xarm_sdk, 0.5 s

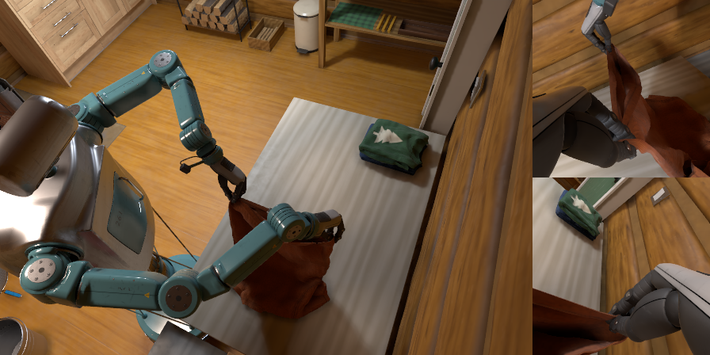R 706 -184 310, 14 -17 -98, 90 42 6, 0, tips 13 45 124, 22 48 125, 3 51 127. L 451 -6 312, -16 -25 -95, -92 39 5, 0, tips 14 -40 125, 22 -50 126, 4 -47 126. Base. Camera 579 -566 1223, -2 56 -83, 98 -14 -11
right.set_servo_cartesian([706.4, -184.3, 309.6, 176.7, 12.2, 114.4])
right.set_gripper_position(0)
right.move_thumb(13.0, 44.9, 123.6)
right.move_index(22.3, 48.4, 125.1)
right.move_middle(2.7, 50.6, 127.4)
left.set_servo_cartesian([451.1, -6.2, 312.5, 177.1, -17.2, -111.9])
left.set_gripper_position(0)
left.move_thumb(14.4, -39.6, 124.8)
left.move_index(21.6, -50.3, 125.7)
left.move_middle(4.1, -46.9, 125.7)
base.move(0.0, 0.0, 0.0)

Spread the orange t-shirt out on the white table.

right.set_servo_cartesian([720.0, -165.2, 290.5, 177.4, 12.5, 114.5])
right.move_thumb(19.6, 77.2, 104.9)
right.move_index(17.4, 24.5, 111.7)
right.move_middle(5.5, 34.1, 117.7)
left.set_servo_cartesian([466.2, 14.2, 292.9, 176.4, -17.5, -112.4])
left.move_thumb(19.5, -76.4, 105.3)
left.move_index(17.9, -23.5, 111.4)
left.move_middle(5.2, -34.0, 118.3)
base.move(0.0, 0.2, 0.0)
